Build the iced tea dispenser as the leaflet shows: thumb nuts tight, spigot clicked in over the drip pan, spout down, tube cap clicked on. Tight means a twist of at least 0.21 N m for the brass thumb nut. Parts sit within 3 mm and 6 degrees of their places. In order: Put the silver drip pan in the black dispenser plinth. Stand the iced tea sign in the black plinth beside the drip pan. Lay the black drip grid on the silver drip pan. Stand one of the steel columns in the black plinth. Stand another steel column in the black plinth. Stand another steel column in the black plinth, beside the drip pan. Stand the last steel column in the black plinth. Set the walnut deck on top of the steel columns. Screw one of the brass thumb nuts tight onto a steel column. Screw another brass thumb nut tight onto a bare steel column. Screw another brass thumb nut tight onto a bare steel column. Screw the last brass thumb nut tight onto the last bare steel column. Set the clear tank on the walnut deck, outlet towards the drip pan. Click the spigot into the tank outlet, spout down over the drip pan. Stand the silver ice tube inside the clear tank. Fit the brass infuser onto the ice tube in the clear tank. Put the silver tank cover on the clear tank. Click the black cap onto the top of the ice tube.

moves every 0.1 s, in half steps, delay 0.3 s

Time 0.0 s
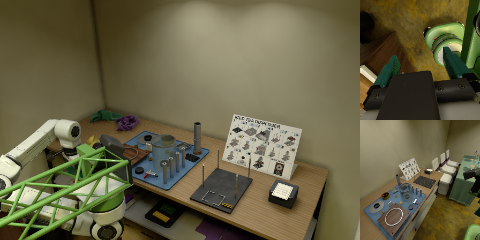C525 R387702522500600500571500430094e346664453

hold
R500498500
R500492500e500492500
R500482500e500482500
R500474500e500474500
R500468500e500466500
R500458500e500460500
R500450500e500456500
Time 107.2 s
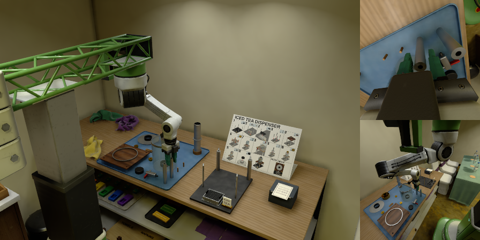C525 R483750626500600500427500432036e424649667

hold
hold
hold
hold
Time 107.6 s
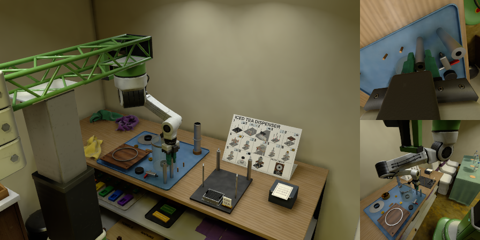C525 R483750626500600500427500432021e424649667

hold
R500488500
R500476500
R500460500
R504446498
R529434491
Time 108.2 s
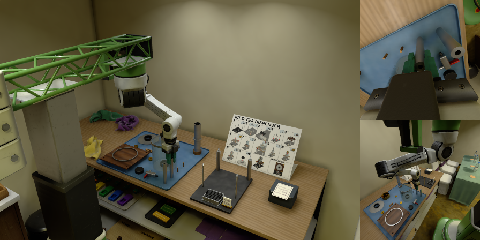C525 R483749626500600500427500432021e424649667

R560428483e559470515
R579430477e583476514
R586434474e589480511
R588438474
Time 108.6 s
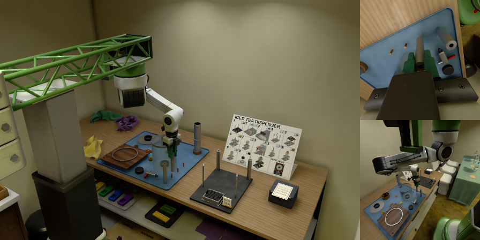C525 R486737625500600500427500431021e424643668

R588440474
R588442474
R588444472e592478491
R589446465
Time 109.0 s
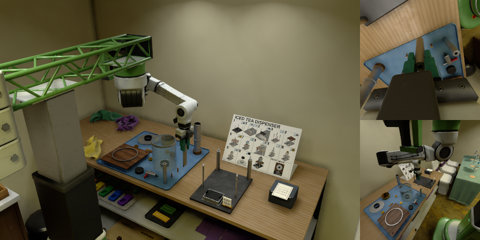C525 R504723620500600500427500431021e442638671

R588450456
R587458450
R586464442e599486468
R581472433e602492456
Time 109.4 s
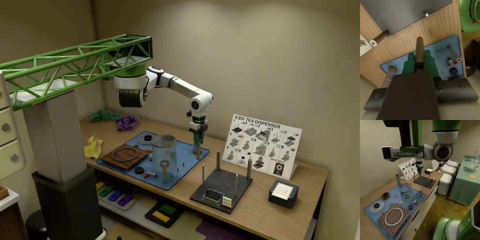C525 R523712614500600500427500432021e462634669

R577478427e596496453
R572486420e595500445
R569494416e592504439
R565496411e587506434
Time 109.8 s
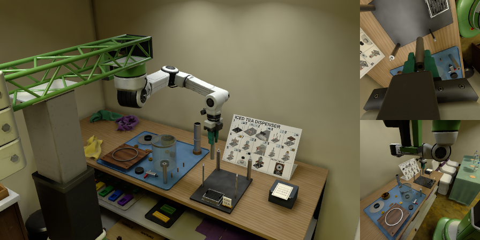C525 R540705602500600500427500431021e482632662

R563502413e581510429
R558504418e571506432
R551506430
R536508452
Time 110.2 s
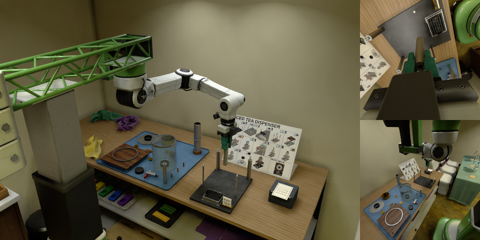C525 R555704584500600500427500432021e502633650

R522510472
R510508487
R503504490
R502502496
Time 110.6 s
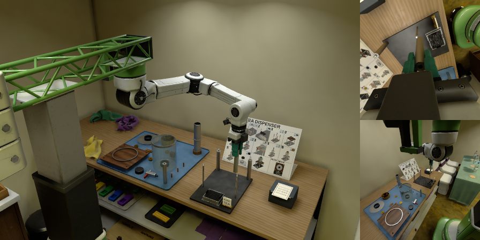C525 R564706572500600500427500431021e515635637

hold
hold
hold
R501500508
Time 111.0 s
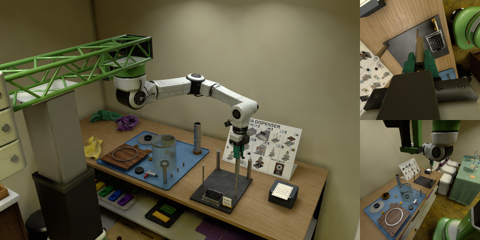C525 R565707570500600500427500432021e516636635

R504504517
R504506517
R503504510
R502504502
R500506500
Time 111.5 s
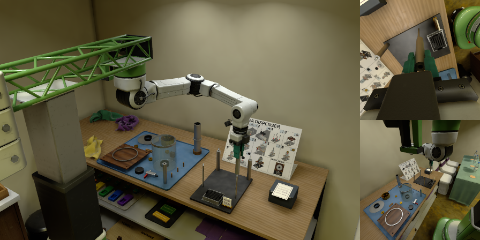C525 R566708572500600500427500431021e515636636

R500510500
R500514500
R500522500
R500524498
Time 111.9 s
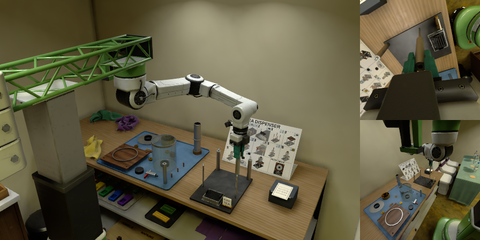C525 R566709573500600500427500431021e515637636

R498516500
R498506500
hold
hold
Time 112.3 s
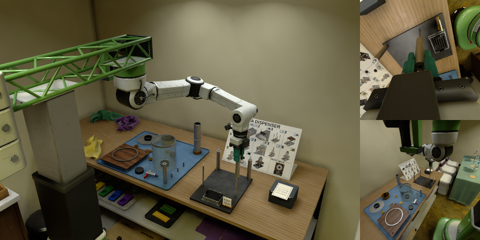C525 R566714573500600500427500432021e515640636

R500498500
R500508500e500496500
R500526500
R500552500
R500574500
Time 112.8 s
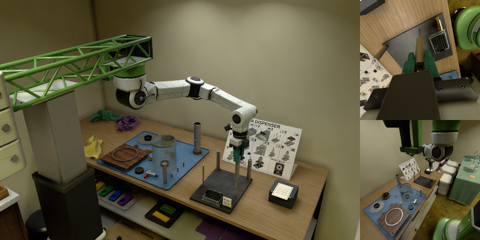C525 R566714573500600500427500431021e515641636

R500586500e497548488
R500590500e498548484
R500586500e498548482
R500574500e498540484
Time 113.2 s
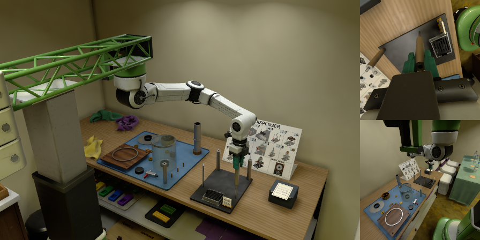C525 R566726573500600500427500432021e515646635

R500554500
R500534500
R498520500
R500508500
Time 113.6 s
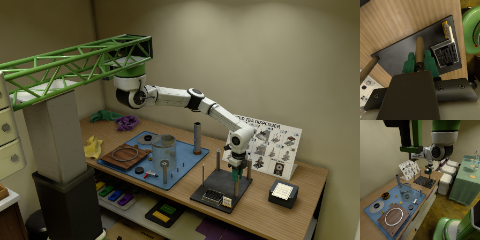C525 R566743573500600500427500432021e514655631

hold
R500500500
hold
R500500500500500500515
hold
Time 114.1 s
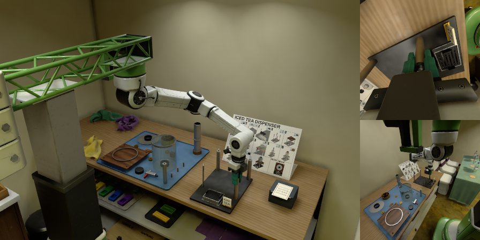C525 R566747573500600500427500431021e514658630

hold
hold
hold
hold
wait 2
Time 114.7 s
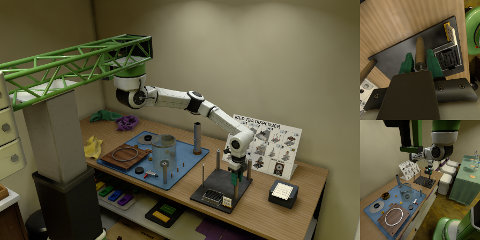C525 R566747573500600500427500431035e514658630

R500478500
R498454500
R494428501e502456520
R483416506e496448530
R453434520e476458547
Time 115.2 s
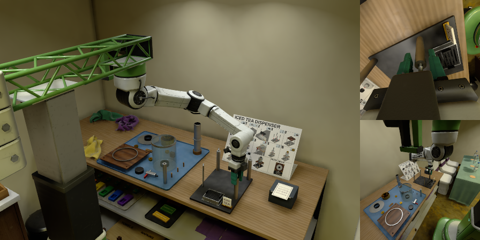C525 R566744573500600500427500431036e514658630

R421464537e452476565
R402486544e439486569
R398492544e436488565
R398496544e430492562
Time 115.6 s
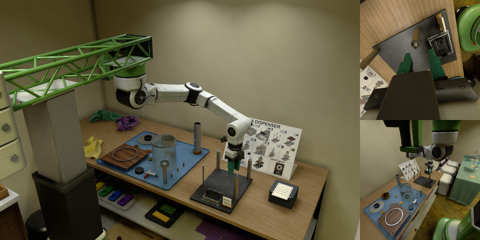C525 R560730576500600500427500431036e512649637

R398496544e426490559
R398496544e425486555
R398496544e421486551
R400496544e418482548
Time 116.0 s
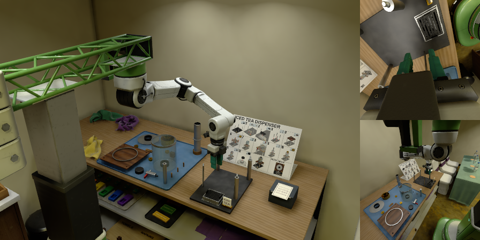C525 R539729585501600500427500431036e499646650

R400496544
R400496544
R398496544
R400498544e400470530
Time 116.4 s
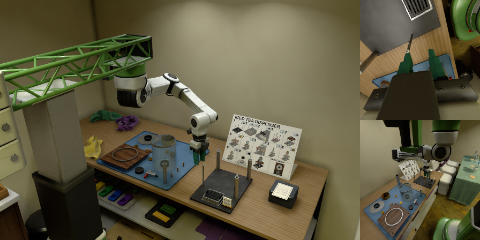C525 R518728594501600500427500431036e482643661

R400500542e396464526
R400504544500502502500
R402512542
R415528536
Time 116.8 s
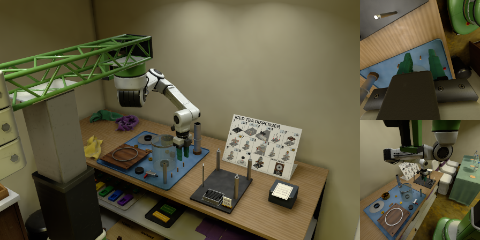C525 R494727604501600500427500431036e455636670

R432538530
R458538517
R481530508
R496518502
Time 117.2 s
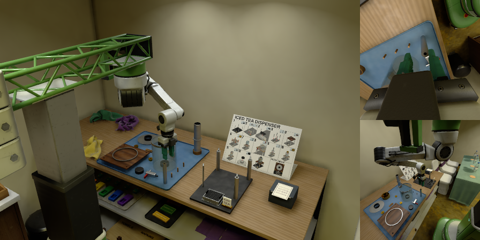C525 R478731611500600499427500432036e438633671

R498510502
hold
R500502500
hold
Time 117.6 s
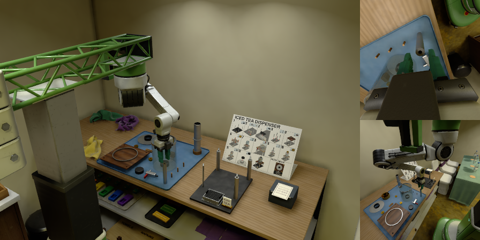C525 R474737613500600500427500432036e432635670

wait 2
R500514500
R500532500
R500544498
R500548498
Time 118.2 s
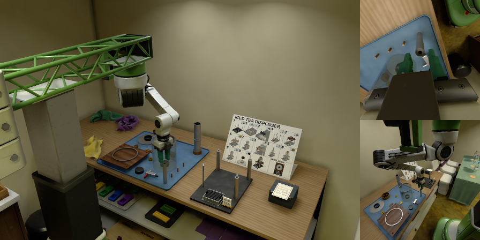C525 R474737613500600500427499432036e432636670

R500542498
R500530500
R500516500
hold
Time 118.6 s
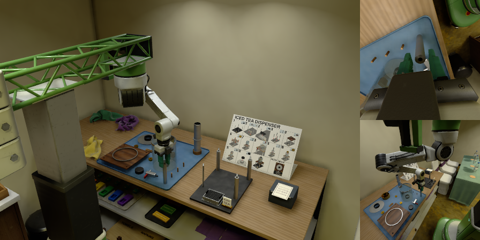C525 R474746613500600500427499432036e433642669

hold
R500498500500500500464
hold
hold
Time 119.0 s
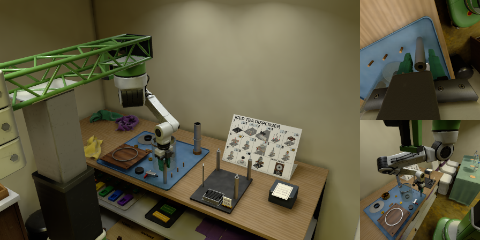C525 R474750613500600500427499432036e433646669

hold
hold
hold
hold
hold
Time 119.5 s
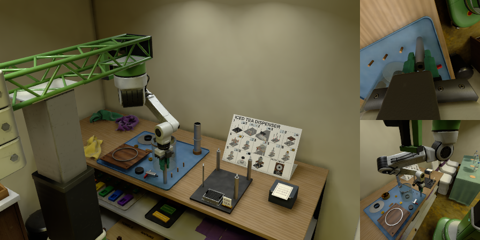C525 R474750613500600500427500432021e433646669

R500490500e506490503
R500476500e503480504
R500458500e501466506
R504444498
R528436489
R555432480
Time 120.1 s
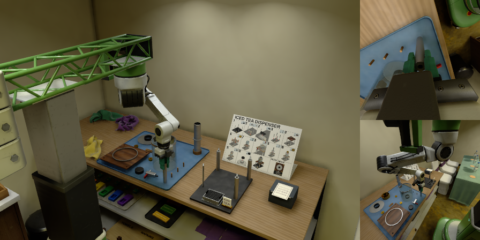C525 R474748613500600500427499432021e433644669

R574436475
R580440471
R582442472
R582442472
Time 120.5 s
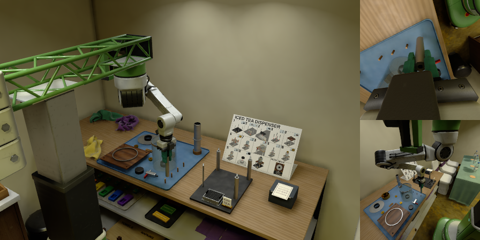C525 R479735611500600500427499432021e438636671

R582444472e584480486
R584446470e585476484
R584446470e581476480
R582448470e573482479
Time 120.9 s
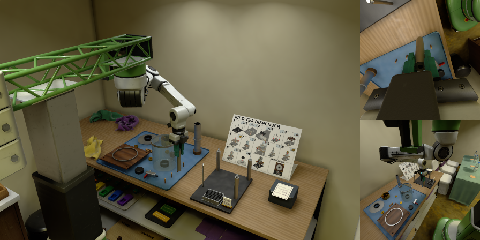C525 R496723605499600500427499432021e455634670

R576454473e565482480
R567462478e557484481
R548476484
R529492489
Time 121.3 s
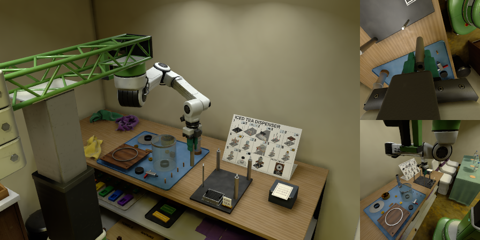C525 R513712599499600500427499432021e472629667

R517498494
R508500497
hold
R500498500
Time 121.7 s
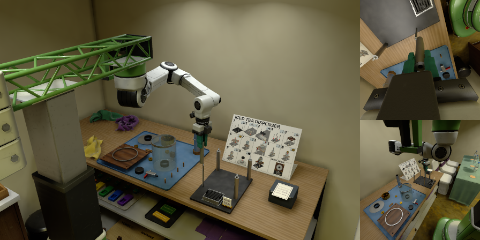C525 R524707596499600500427499432021e481627663

hold
hold
R500500500
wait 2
R501502508
R502506514
R502508514
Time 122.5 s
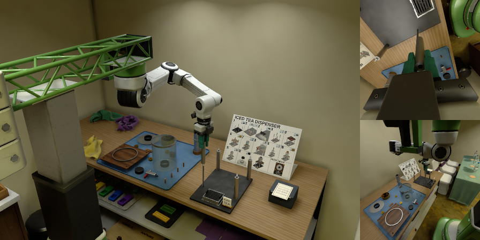C525 R525707596500600500427499432021e482627663

R503506510
R502504504
R500504502500500498500
R500510500
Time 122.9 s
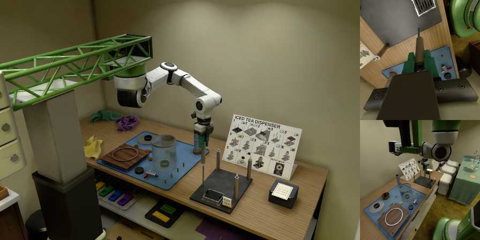C525 R526708598500600500427499432021e480628663

R500516500
R500522500
R500524500
R500516500
